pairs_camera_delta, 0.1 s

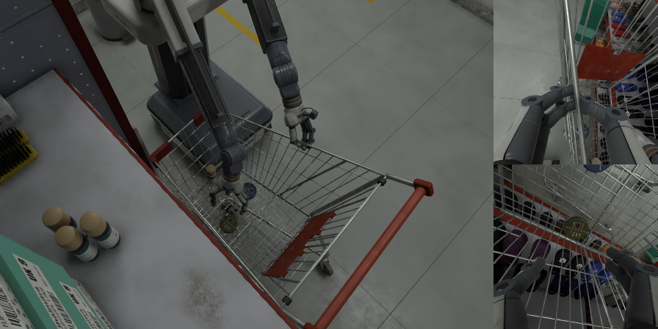R -67 151 1417, -10 75 66, 98 20 -9, 91, tips 0 -55 145, 12 53 147, -12 53 147. L 189 -61 1282, 30 85 44, -69 51 -51, 0, tips 0 3 144, 12 -8 145, -12 -1 144. Camera 1974, 0 -45 -89

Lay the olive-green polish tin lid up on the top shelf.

R: position x=-1 y=+6 z=+5 rotation rx=-0.1 ry=+0.2 rz=+0.1 grip=+1 thumb thumb_x=+0 thumb_y=+0 thumb_z=+0 index index_x=+0 index_y=+0 index_z=+0 middle middle_x=+0 middle_y=+0 middle_z=+0 | L: position x=+1 y=-3 z=+1 rotation rx=-0.2 ry=+0.0 rz=+0.7 thumb thumb_x=+0 thumb_y=-23 thumb_z=-15 index index_x=+0 index_y=+18 index_z=-9 middle middle_x=+0 middle_y=+15 middle_z=-9
